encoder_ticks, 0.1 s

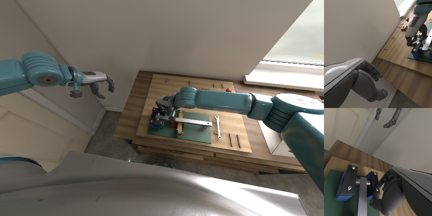R joints 74 18 -97 99 44 -49 38, 432 54 75, 0 0 -100, 56 83 0, 5, tips 18 32 106, 18 61 107, 7 43 74. L joints 100 88 -105 131 63 -48 33, 411 321 199, 0 0 -100, -94 34 0, 33, tips 15 -23 124, 23 -70 126, 7 -71 126. Torso joints 326. Base. Camera 130 12 587, 53 9 -85, 17 -99 0
2887,2258,947,3176,2549,1491,2481,5,18,32,106,18,61,107,7,43,74,3187,3046,852,3541,2765,1498,2422,33,15,-23,124,23,-70,126,7,-71,126,326,0,0,2048

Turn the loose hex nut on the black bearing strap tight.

2905,2257,933,3156,2610,1533,2399,5,18,32,106,18,62,108,6,43,74,3187,3046,852,3541,2766,1498,2422,33,15,-22,124,23,-70,126,7,-71,126,326,0,0,2048
